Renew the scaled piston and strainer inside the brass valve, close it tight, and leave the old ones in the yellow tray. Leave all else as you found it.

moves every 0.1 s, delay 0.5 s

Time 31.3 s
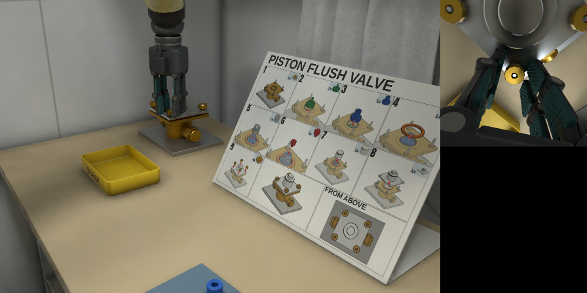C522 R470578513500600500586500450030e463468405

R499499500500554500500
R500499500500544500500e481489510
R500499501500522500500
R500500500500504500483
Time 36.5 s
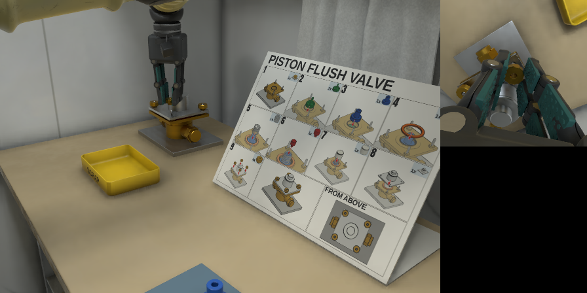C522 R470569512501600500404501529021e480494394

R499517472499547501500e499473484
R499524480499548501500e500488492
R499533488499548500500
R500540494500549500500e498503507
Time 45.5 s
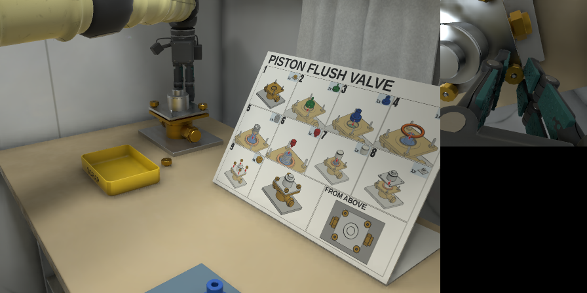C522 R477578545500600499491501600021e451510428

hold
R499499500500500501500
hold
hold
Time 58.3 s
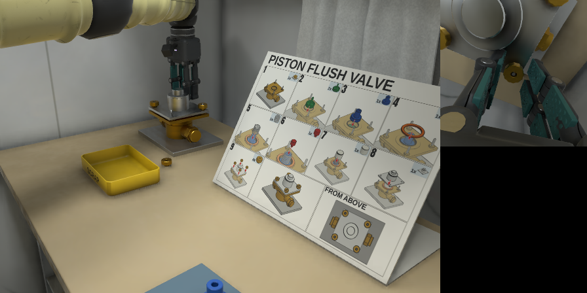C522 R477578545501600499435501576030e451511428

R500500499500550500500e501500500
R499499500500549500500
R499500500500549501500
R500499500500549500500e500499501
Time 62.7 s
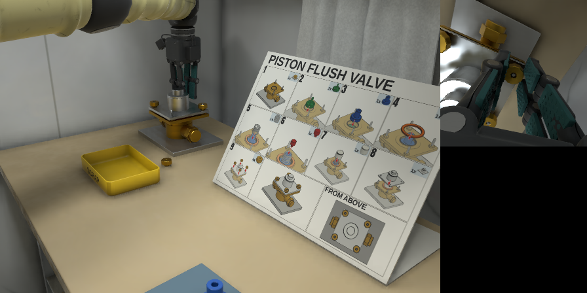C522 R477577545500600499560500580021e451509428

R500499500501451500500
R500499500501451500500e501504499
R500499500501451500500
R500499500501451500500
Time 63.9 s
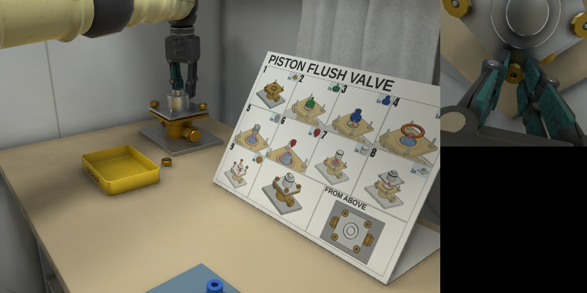C522 R476577545501600500405501532021e452510427

R492472496500518500500
R485469493500534500500
R478476488499539500500
R470487483499538501500
R466493481499537501500e515479481
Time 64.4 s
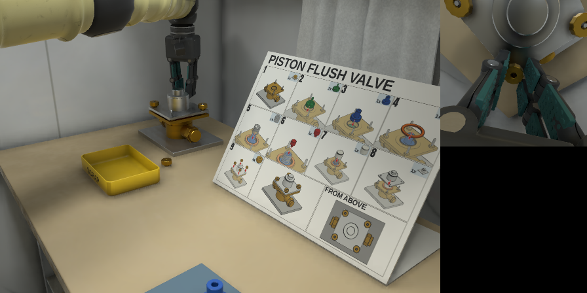C522 R477575545500600500405500533021e452509427

R463496480499537501500e512481484
R460499479499538501500e509480485
R462504480500539501500e508483487
R465510481500540501500e504485492
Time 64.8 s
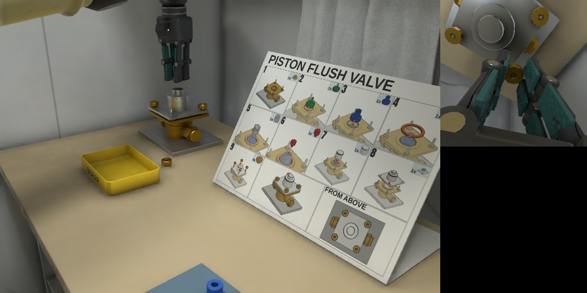C522 R470563542501600500427501568021e456498423

R470517484499541501500e501490495
R478529488499544501500e499499501
R485540492499546501500e498506504
R492548496500545501500e497512508
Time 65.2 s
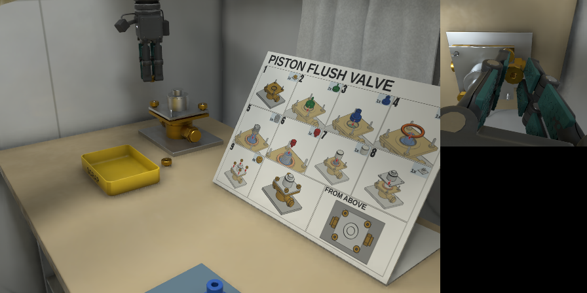C522 R454562534501600500476500597021e461488415

R497550499500543500500e495515510
R500545500500539500500e495515510
R500538500500531500500e496514508
R500527500500517499500e498513505
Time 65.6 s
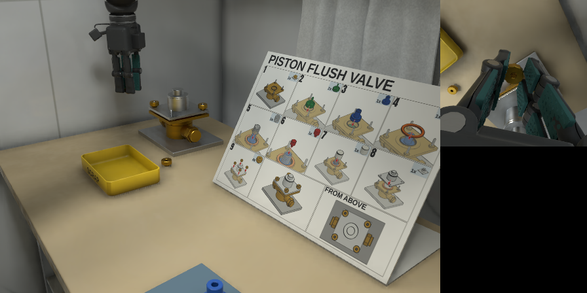C522 R442570527501600500539500592021e462484413

R500519499e499510503
R500509500
hold
hold
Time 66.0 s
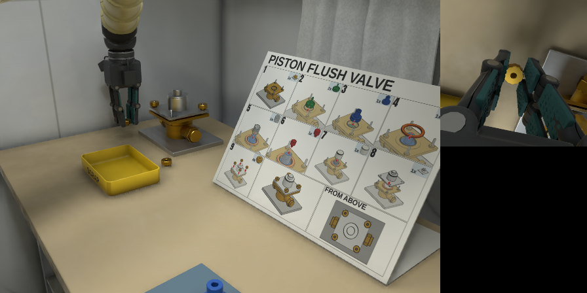C522 R440591526500600499587501549021e460490417

R499500500500500500513
hold
hold
R500500500
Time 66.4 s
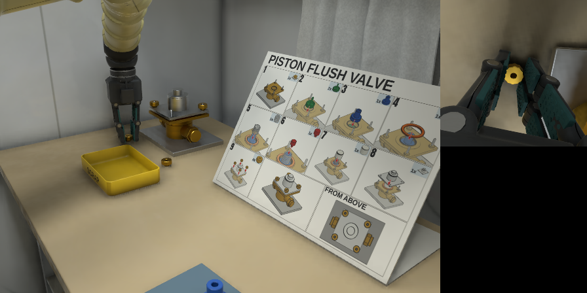C522 R440600526500600499594500535021e459494418

hold
hold
R500498500
R500491500
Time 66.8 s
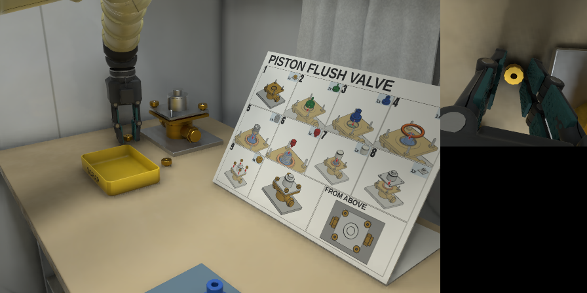C522 R440600526501600499594500535035e459494419

R500482500500503500500
R500469500500519500500
R499460500500537500497e496470494
R500454500500547500500
R502453500500550501500
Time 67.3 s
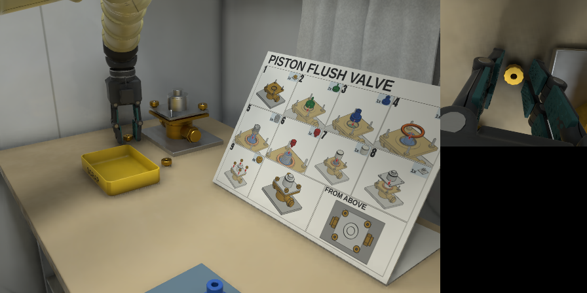C522 R440600526501600499593500536034e459494419

R507457500500551501500e490464494
R513464500499551500500e491472495
R522474501499551500500e491478497
R531482501499551500500e493484497
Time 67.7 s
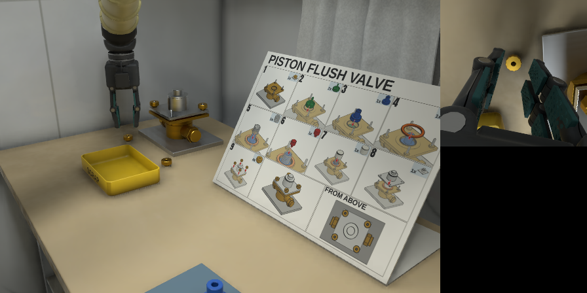C522 R439587526501600500600499507034e458484417

R538489501500551500500e496491498
R545495501500551500500e498498500
R548499501500551500500e499502502
R549500501500550500500e499505504
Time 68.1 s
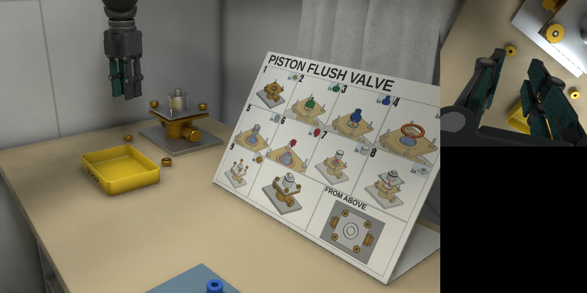C522 R442568526500600500576500435031e454468414

R549500500500550500500e499507505
R548500500500550500500e499509506
R541501501500544499500e499511507
R532502501500535499500e499511507
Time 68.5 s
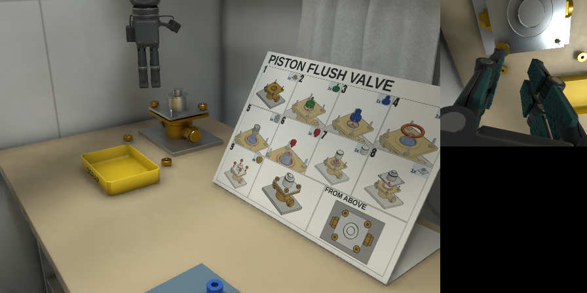C522 R459563526500600500507500400031e452464414

R517502500500520499500e499506505
R505500500
hold
hold
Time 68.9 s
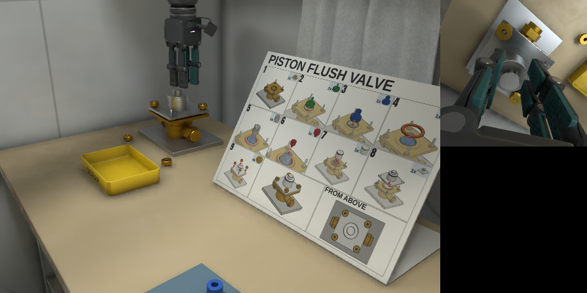C522 R481563526499600501435500424031e451467416

R500509500
R500518500
R499523500
R500523500
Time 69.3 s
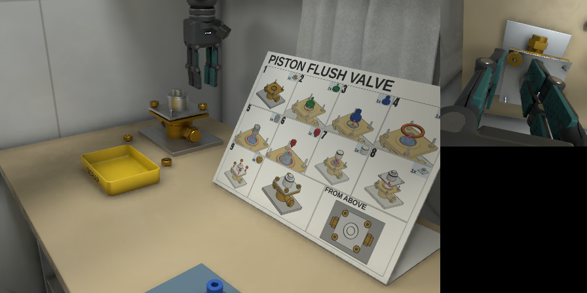C522 R489563526500600501413500451032e451471418

R500522499500500500500
R499519499
R499511500
R499503501e503504500
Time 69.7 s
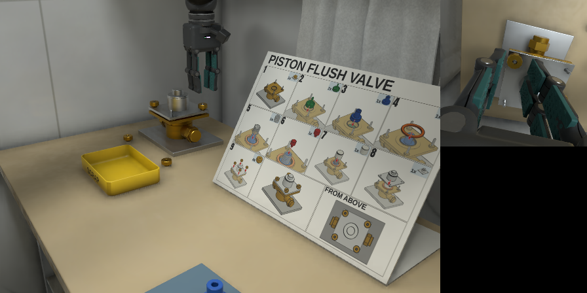C522 R489567526500600501413501450031e451472418

hold
hold
hold
R499500500500500500482
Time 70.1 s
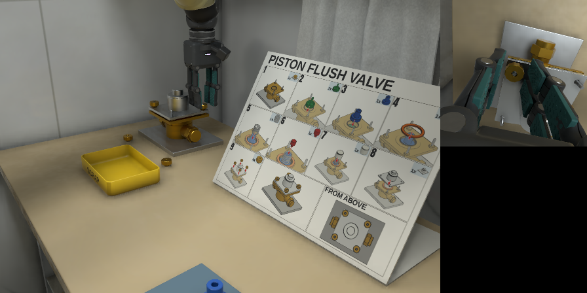C522 R489577526500600500413500450031e452477420

hold
hold
R500499500
hold
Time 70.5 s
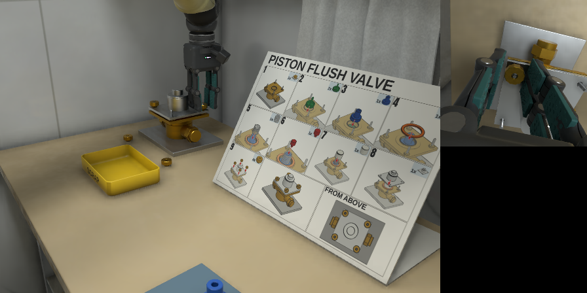C522 R489578526500600500413501450031e453478420

hold
hold
hold
R501499500
hold
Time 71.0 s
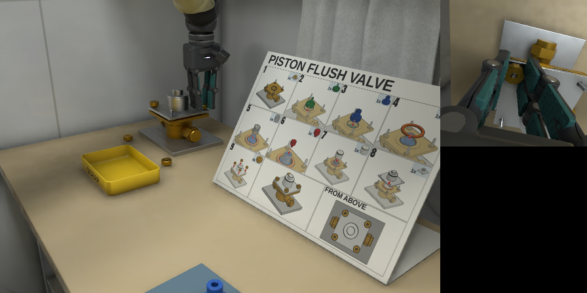C522 R489578526500600500413500450021e453478420

hold
R501498500500477500500
R501498500500454500500
R501498500500446500500e512511494
R501498500501445500500
R501498500501446500500
R501498501501448500500e510510494
R501498501501448500500
R501498501501448500500
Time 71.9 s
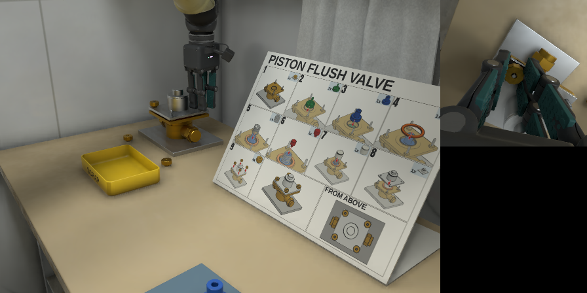C522 R489578526500600500453500412021e456481418

R501498501501448500500e509510494
R501498501501448500500
R501498501501448500500
R501498501502448500500e508508496
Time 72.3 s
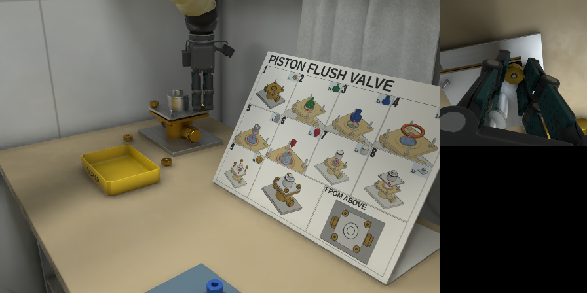C522 R489578526500600500521500402021e459484416

R501498501502448501500
R501498501501448501500e507511496
R501498501501448500500
R500498501501448500500
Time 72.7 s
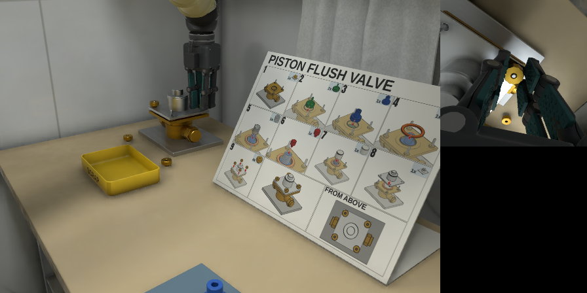C522 R489578526500600499585499447021e462488414

R500498501501448500500e505508497
R500498501501448501500
R500498501501448501500
R500498501501448500500e504507497
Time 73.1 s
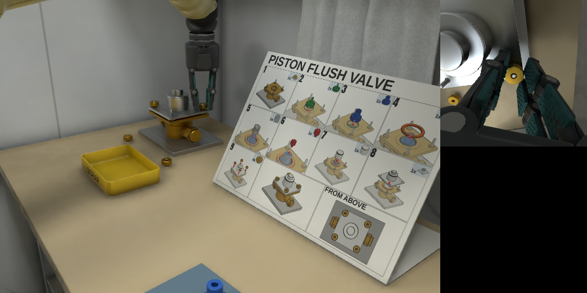C522 R489578526500600499597500523021e465492412

R500498501501448500500
R500498501501448500500e504507497
R500498501501448500500
R500498501501448501500e504509497
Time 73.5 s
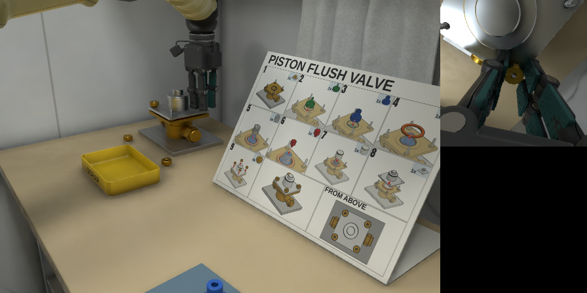C522 R490578526500600499552501586021e466495411

R500498501501451501500e505513496
R500498501501470500500
R500498500501490500500
hold
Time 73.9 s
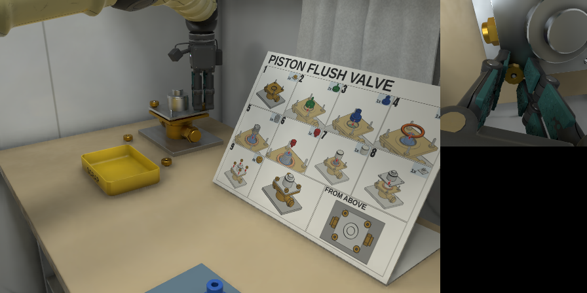C522 R490578526501600499475501597021e468498410

hold
R500498500501503500510
R501498500501509500509
R501498500500526501500
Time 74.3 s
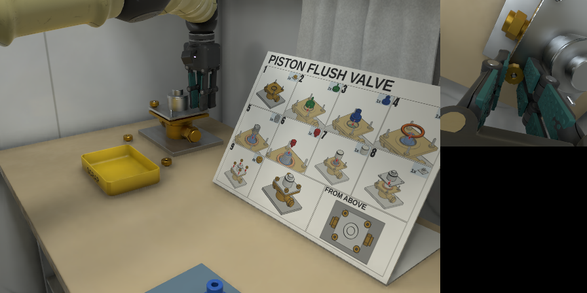C522 R490578526501600499427501569021e469502410

R500500500500543501500
R499500500500550500500
R499499500500551500500e497491503
R499500500500552500500
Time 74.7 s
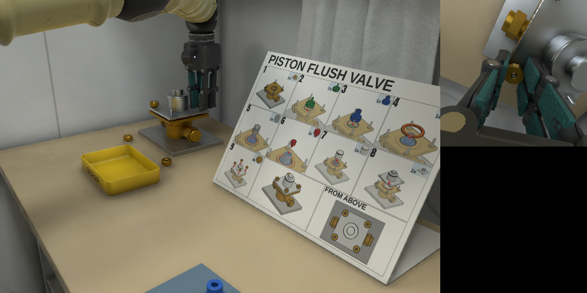C522 R490578526501600500431501573032e469501409

R500500500499552500500e497496502
R500499500499551500500
R499500500500551500500
R500499500500552500500e497492502
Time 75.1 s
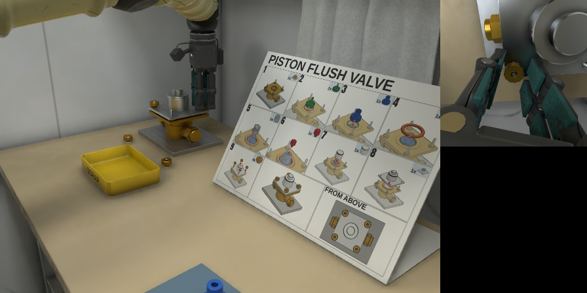C522 R490578526500600500486500599030e468498410

R500499500499552500500
R500500500500551500500e496492503
R499500500500551500500
R500499499500552500500e497494504
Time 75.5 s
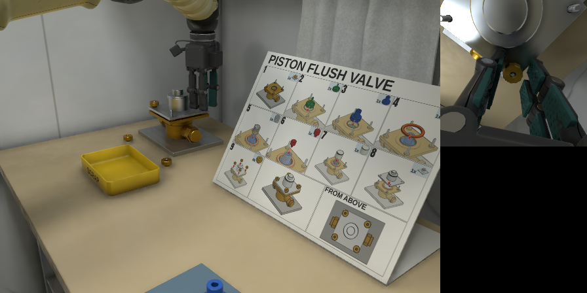C522 R490578526500600500561500580030e467496411

R500499500499552500500
R500500500500551500500
R500500500500551500500e495492503
R500499500500552500500
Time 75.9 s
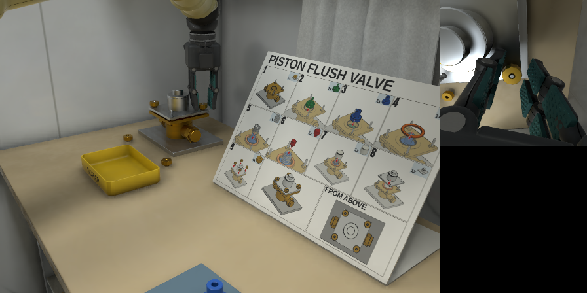C522 R490578526500600500599500512030e465492412

R500500500500552500500
R499499500499551500500e493493504
R499499500499551501500
R500500500500552500500
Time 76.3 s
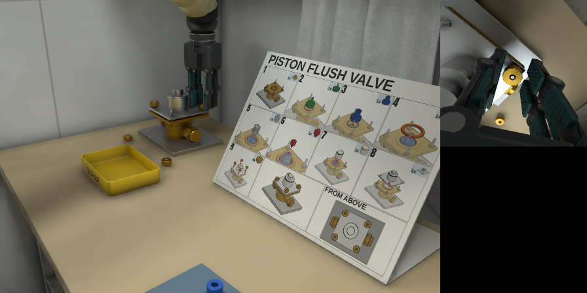C522 R490578526500600500572500430030e462487414

R500500500500553500500
R499499500500549500500e492492505
R500499500500531500500
R500500500500510500488
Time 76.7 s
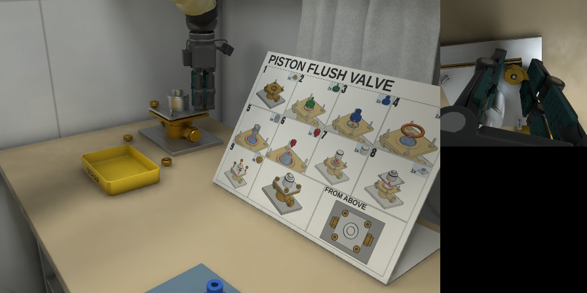C522 R489578526500600500510500401030e460484415

R499500500500498500500
R499499500500491500500
R500499501500473500500
R500499501501454500500e509507494
